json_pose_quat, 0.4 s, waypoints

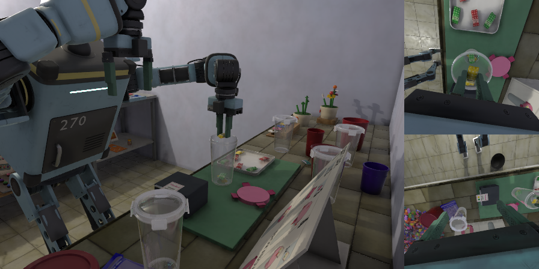R 423 -92 367, 0 0 -100, 0 100 0, 110. L 541 208 195, 1 0 -100, 98 -20 1, 23. Base. Camera 898 -572 450, -47 83 -29, 87 50 2
{"right": {"position": [0.423, -0.092, 0.367], "rotation": [0.001, 0.000, 1.000, -0.002], "gripper": 0.110}, "left": {"position": [0.541, 0.208, 0.195], "rotation": [0.003, 0.774, 0.633, 0.001], "gripper": 0.023}, "base": [0.000, 0.000, 0.000]}

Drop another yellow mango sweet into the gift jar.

{"left": {"gripper": 0.036}}
